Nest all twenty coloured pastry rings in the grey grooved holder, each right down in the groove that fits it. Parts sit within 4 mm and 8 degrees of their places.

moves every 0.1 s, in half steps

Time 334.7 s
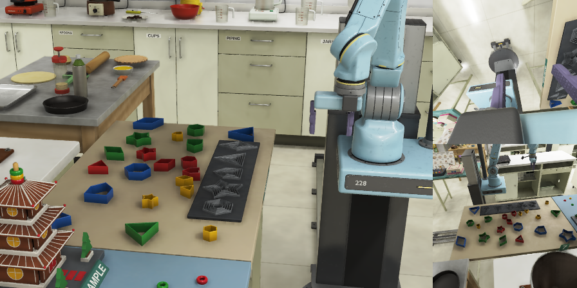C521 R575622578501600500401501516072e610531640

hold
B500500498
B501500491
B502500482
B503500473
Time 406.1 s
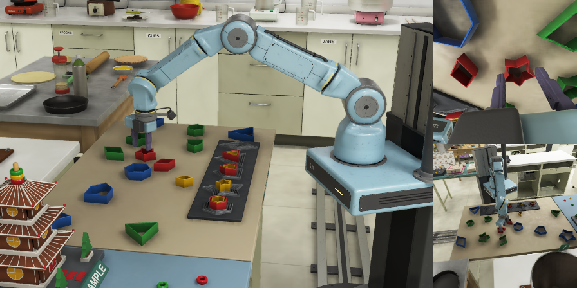C521 R446675685500600499423501564047e515581676

R502528500
R500530500
R498526500
R496518503
R498510502
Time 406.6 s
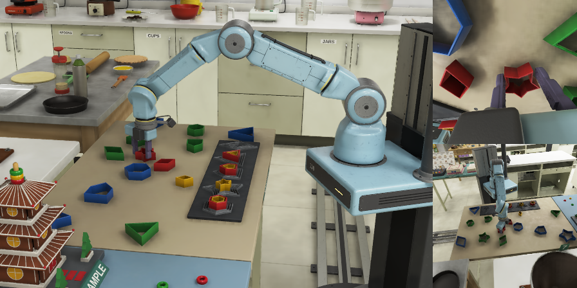C521 R446681686501600499423501564047e513585676

hold
hold
hold
R500500500500500500488
hold
hold
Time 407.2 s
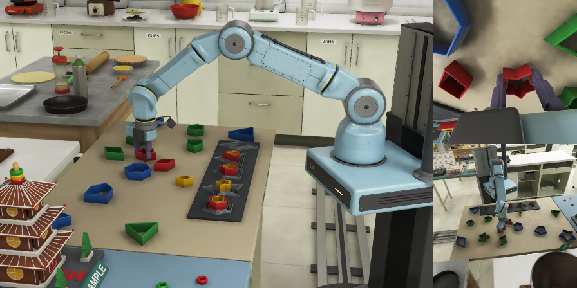C521 R446681686500600499423501564039e513585676

hold
hold
R500500500500500500495
hold
hold
R500488500
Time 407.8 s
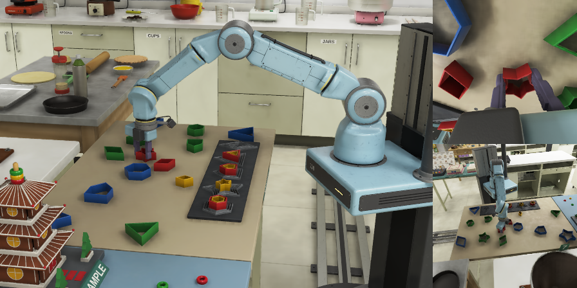C521 R446681686501600499423501564038e513585676

R500476500
R500462500
R500456498
R509458491500502500500
R517464479500504500500
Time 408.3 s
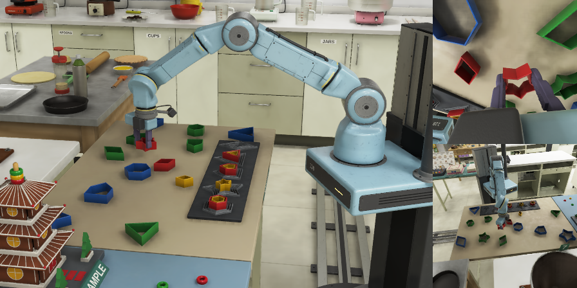C521 R447671684500600499424501565038e516579676

R534474460500508500500
R550484444500510500500
R568490427500514500500
R575494418500516498500
R580498411500516498500
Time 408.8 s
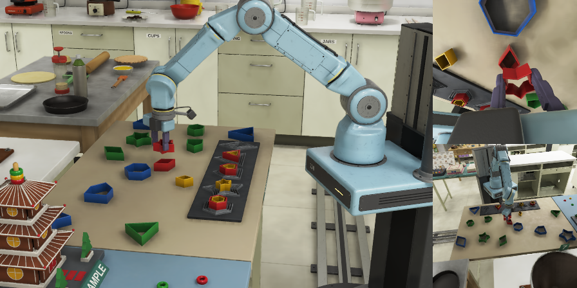C521 R463667666500600499432501573038e525565666

R580500411500516500500
R580500411500516500500
R580500411500518498500
R580500411500518498500
R581500409500516500500
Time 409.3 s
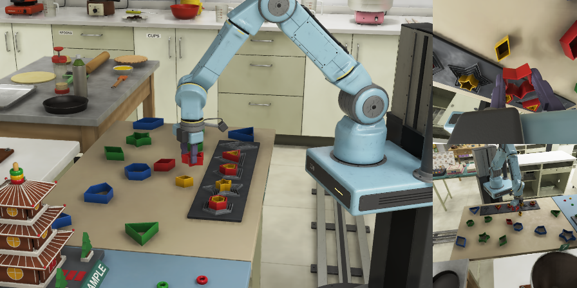C521 R485667642500600499445501583038e537555650

R578502413500516500500e547478434
R573504420500516498500e543484439
R562506430500512498500e535490452
R549508446500508500500e525494464
R529510467500506500500e513498476
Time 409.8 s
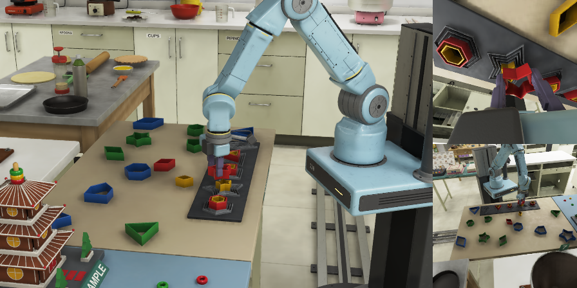C521 R502669624500600499455501589038e547551636

R517510481500504500500e504502485
R507510491e499504494
R501506496
R500502500
hold
R500500500
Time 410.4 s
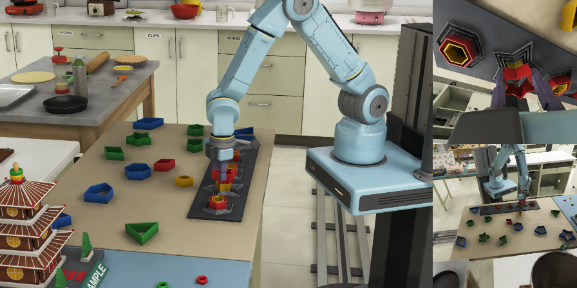C521 R504671622500600499456501590038e547551634

hold
hold
R500512500
R500522500
R500530500
R500530502
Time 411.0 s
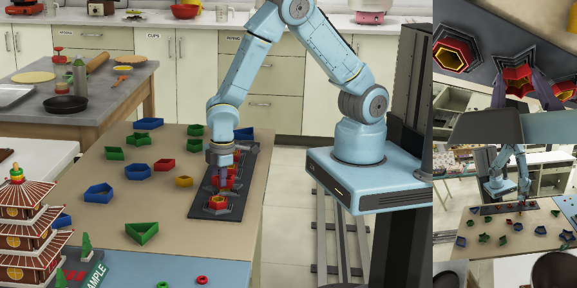C521 R504675622500600499456501590038e545554633

R500526500
R500520500
hold
hold
R500502500500500500510
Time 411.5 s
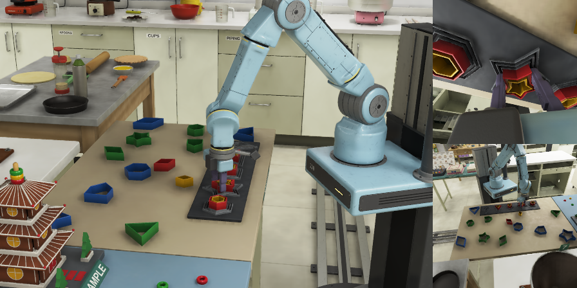C521 R504678623500600499456501590038e542556632

R500500500500500500505
R500498498
R500492498
R502476498
R500462500
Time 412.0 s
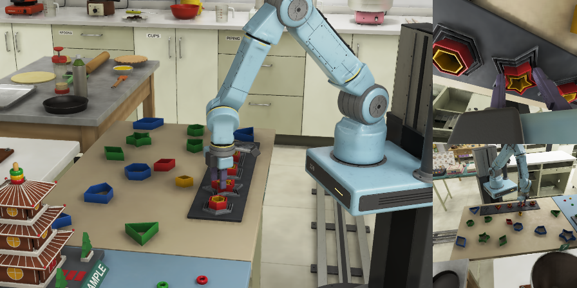C521 R504675622500600499456501590043e544555633

R491468507
R480478513500498500500
R463488524500496500500
R449492534500494500500
R432498547500492500500
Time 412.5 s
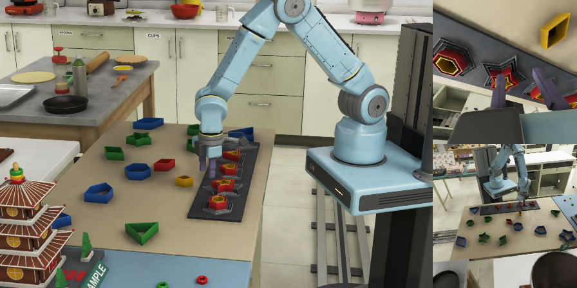C521 R494670628500600499453501588043e543553637

R425500550500490500500
R434504544500492500500
R449508534500494500500
R467510521500496500500
R481510511500498500500
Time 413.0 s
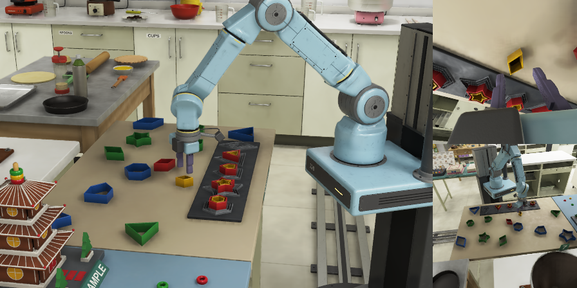C521 R480672638501600499448501585043e534559644

R493508505
R498506500
hold
hold
hold
R500510500500500500491
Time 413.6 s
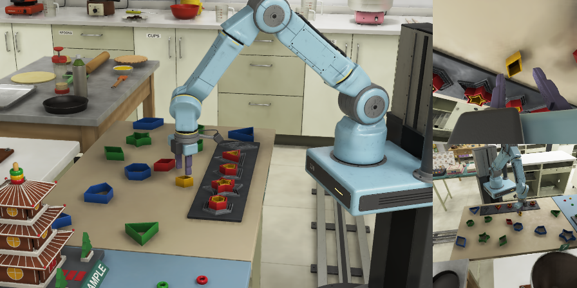C521 R480673638501600499447501585043e533561644

R502520500
R500528500
R500530500
R498526502
R499518504
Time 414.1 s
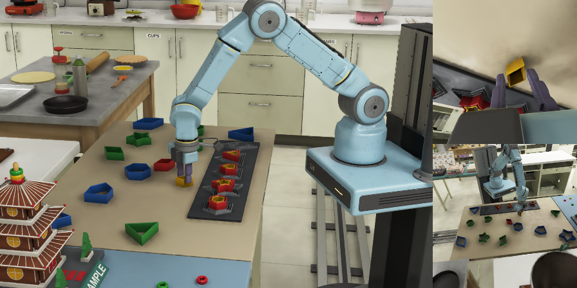C521 R480679638501600499447501585034e529564644

R499508504
hold
R500500500
hold
R500500500500500500488
hold
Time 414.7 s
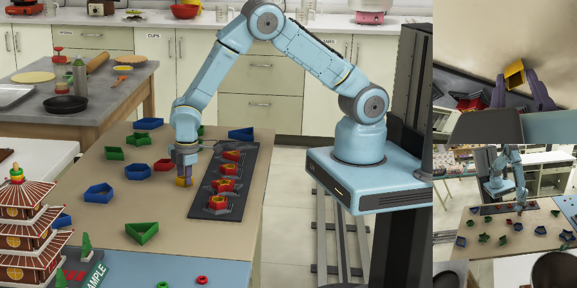C521 R479681638501600499447501585033e529565644

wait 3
R500500500500500500495
hold
hold
R500488500
R500472500
R500456500
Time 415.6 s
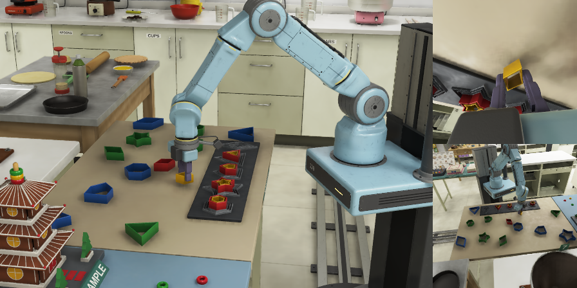C521 R479678638501600499447501585026e530563645

R502448502
R508454511
R516470526
R528484550500502500500
R539488573500504500500
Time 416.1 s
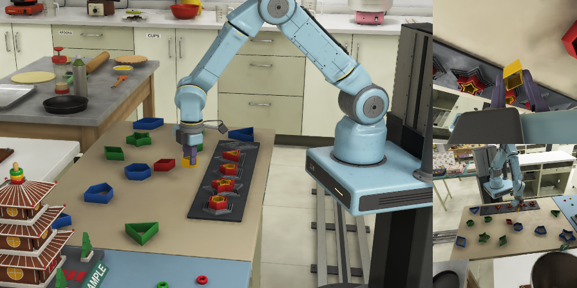C521 R484668646500600499448501586026e536556649

R555492595500506500500
R563496608500506500500
R566500617500506500500
R566500617500508498500
R568500617500508498500
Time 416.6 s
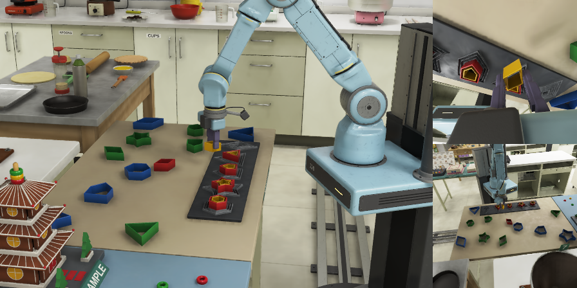C521 R501667676501600499454501589026e543548667

R568500615500506500500
R563502612502506500500
R561504606502506500500
R552506589500504500500
R541508571500504500500
